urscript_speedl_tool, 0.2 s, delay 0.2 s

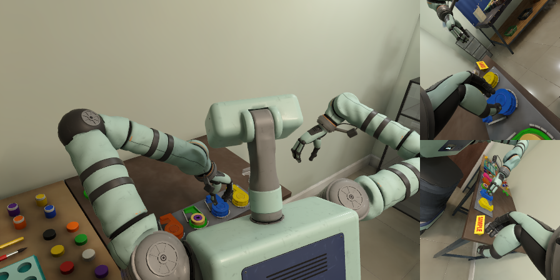R 345 567 920, 0 100 0, -98 0 -18, 30, tips 12 18 105, 18 61 105, 3 60 106. L 68 638 775, 0 100 0, -80 0 -60, 23, tips 13 -22 104, 18 -56 105, 4 -59 105. Base. Camera 689, 3 49 87, 100 -6 0

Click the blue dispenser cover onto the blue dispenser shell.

speedl(in_tool([0.000, 0.000, 0.000, 0.00, 0.00, 0.00]), a=5) # right
rq_move(159) # right
set_thumb([0.000, 0.000, 0.000]) # right
set_index([0.000, 0.000, 0.000]) # right
set_middle([0.000, 0.000, 0.000]) # right
speedl(in_tool([-0.001, 0.000, 0.023, 0.00, 0.00, 0.00]), a=5) # left
rq_move(166) # left
set_thumb([0.000, 0.000, 0.000]) # left
set_index([0.000, 0.000, 0.000]) # left
set_middle([0.000, 0.000, 0.000]) # left
set_base([0.000, 0.000, 0.00])
